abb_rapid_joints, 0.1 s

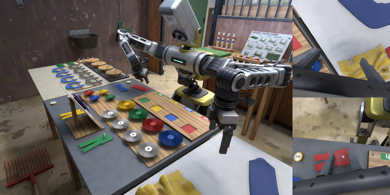R joints 122 52 -127 136 -55 89 -128, 192 -225 65, -54 -18 -83, -32 95 1, 36. L joints 136 74 -128 86 -79 98 -31, 410 480 141, 0 0 -100, 64 77 0, 110. Torso joints 312. Base. Camera 893 721 537, -54 -71 -45, -80 60 0
T_ROB_R: MoveAbsJ [121.8,51.7,-126.8,136.3,-55.1,88.7,-127.5], vmax, fine, tool0;
T_ROB_R: g_MoveTo 36.1;
T_ROB_L: MoveAbsJ [136.0,74.1,-127.6,86.1,-79.1,98.1,-31.1], vmax, fine, tool0;
T_ROB_L: g_MoveTo 110.0;
Set_torso [312.0];
Set_base [0.0,0.0,0.0];

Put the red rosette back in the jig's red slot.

T_ROB_R: MoveAbsJ [121.4,51.6,-127.0,136.2,-55.6,88.4,-127.5], vmax, fine, tool0;
T_ROB_L: MoveAbsJ [136.0,74.1,-127.6,86.1,-79.0,98.1,-31.2], vmax, fine, tool0;
